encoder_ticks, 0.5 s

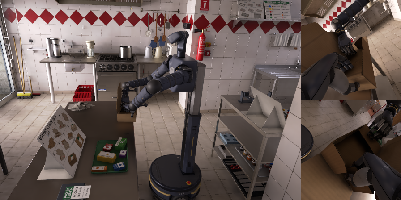R joints 32 36 -44 90 76 -69 -71, 496 -145 900, 17 -1 -99, -12 99 -3, 0, tips 21 41 124, 21 54 126, 4 47 122, -11 47 119, -27 48 109. L joints 89 40 -133 101 25 14 45, 460 65 949, 7 -33 -94, -18 93 -34, 45, tips 17 -16 124, 21 -74 125, 4 -79 124, -12 -79 122, -28 -82 109. Torso joints 829. Base. Camera 539 1676 1740, -14 -91 -38, -99 14 3
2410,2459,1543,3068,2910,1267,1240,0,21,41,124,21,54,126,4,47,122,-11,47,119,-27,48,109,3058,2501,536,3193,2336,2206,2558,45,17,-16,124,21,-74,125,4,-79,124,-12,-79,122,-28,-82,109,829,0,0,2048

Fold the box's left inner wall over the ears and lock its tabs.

2408,2453,1538,3062,2909,1268,1237,0,20,71,109,19,32,117,4,46,122,-12,47,120,-28,48,108,3147,2337,395,3121,2317,2241,2655,47,15,-17,124,21,-77,125,4,-79,125,-12,-77,122,-28,-79,110,828,0,0,2047
